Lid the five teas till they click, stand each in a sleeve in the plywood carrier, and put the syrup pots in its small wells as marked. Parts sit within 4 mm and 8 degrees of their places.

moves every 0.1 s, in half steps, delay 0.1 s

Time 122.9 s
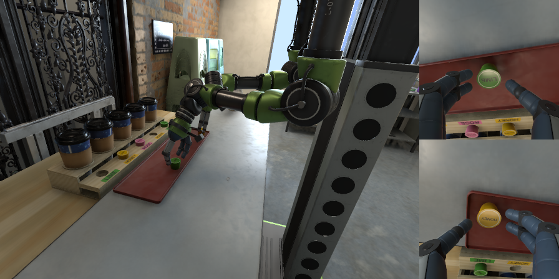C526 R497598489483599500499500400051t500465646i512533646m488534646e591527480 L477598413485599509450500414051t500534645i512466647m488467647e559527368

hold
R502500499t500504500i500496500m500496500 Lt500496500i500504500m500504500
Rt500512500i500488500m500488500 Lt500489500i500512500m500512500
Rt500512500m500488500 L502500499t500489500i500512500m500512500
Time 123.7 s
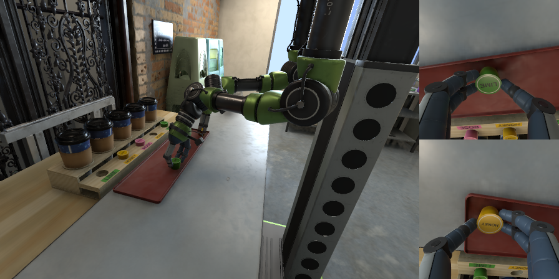C526 R497600489483598500499500400032t500475646i512524647m488524647e591527480 L477600413485598509449500414032t500525646i512476647m488476647e558527369

Rt500510497
Rt500510497i500491498m500491498 Lt500490497i500509498m500509498
hold
hold
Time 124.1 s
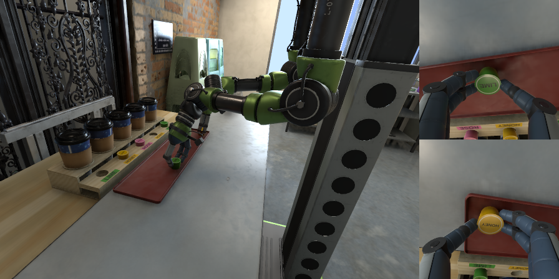C526 R497600489483598500499500400030t500476645i512524646m488524646e591527480 L477600413485598509449500414030t500524645i512476646m488476646e558527369

R502486499 L502486499
R499472498 L499470498
R488446495 L485446491
R472432489 L467430484500498500500
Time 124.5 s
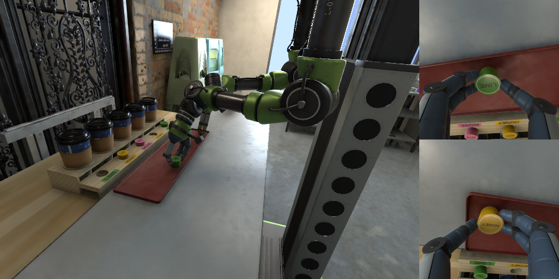C526 R497598489483598500499500400030t500476645i512524646m488524646e591527480 L477597413485598509449500414030t500524645i512476647m488476646e559527368

R438438477 L435438472500496500500
R411460467 L408460458500494500500
R388480459 L387484449498494501500
R379492455 L378494445498494501500
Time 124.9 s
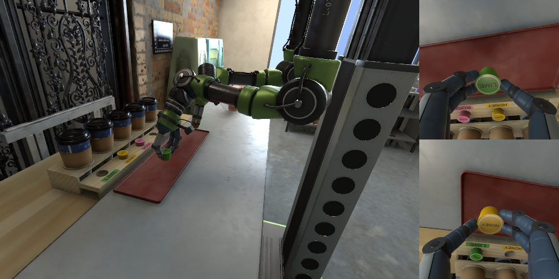C526 R488589485482598501499500400030t500476645i512524646m488524646e585528479 L467589409485598509451501413030t500524645i512476647m488476646e556528371

R378496453 L376498444499494502500
R378498453 L378498443501494502500
R381498455 L380498443501494502500
R379498457 L381500446499494502500
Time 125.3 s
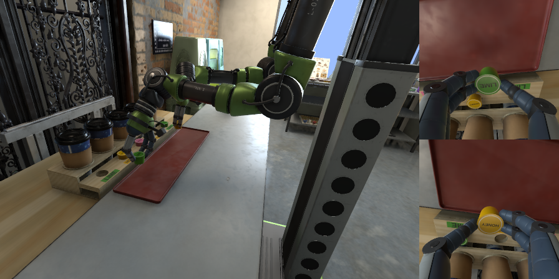C526 R468589478483599501499501400030t500476645i512524646m488524646e565526476 L447589400485598508454501411030t500524645i512476647m488476646e544527377

R384504466 L381506457499494502500
R391510479 L387510470
R414514494 L410514486
R439512504 L437512498500498500500
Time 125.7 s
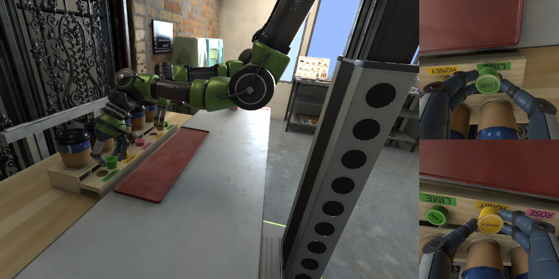C526 R449590473483599501499501400030t500476645i512524646m488524646e544519471 L428590393484598508457500410030t500524645i512476647m488476646e528524380

R469508506 L468508502
L486502504
hold
hold
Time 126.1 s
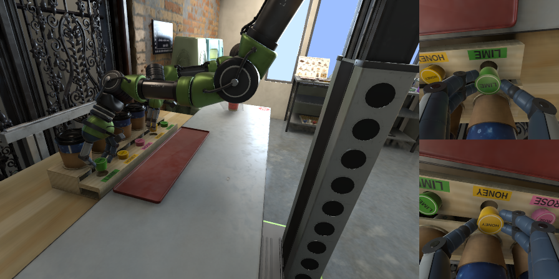C526 R443592473483599500499500400030t500476645i512524646m488524646e535515470 L421592393485599508457500410030t500524645i512476647m488476646e520520382

R502498499
hold
hold
hold
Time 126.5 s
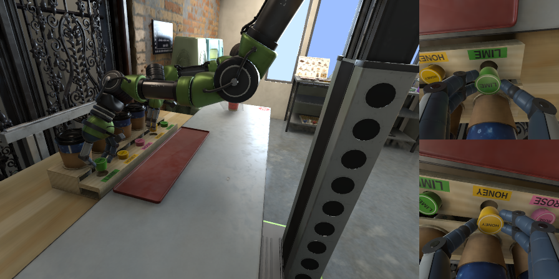C526 R443592473483598500499500400030t500476645i512524646m488524646e535515470 L421592393484598508457500410030t500524645i512476647m488476646e519520382

L502496501
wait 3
R502508501498500501500 L502508499
R501518502 L502518499
R502526501 L502528499
